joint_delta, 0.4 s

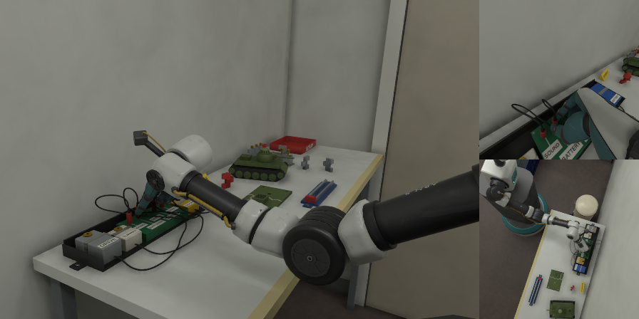R joints 58 2 58 -15 -61 68, 771 -283 51, 46 30 -84, 56 -83 0, 0, tips 16 35 124, 16 55 126, 7 45 63, -10 43 56, -22 42 51. Torso joints 220. Base. Camera 190 318 406, 46 -85 -27, -88 -48 3

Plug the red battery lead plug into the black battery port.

R496499486497513505500t502525490i505475488m500500500r500500500l500500500 B500500500
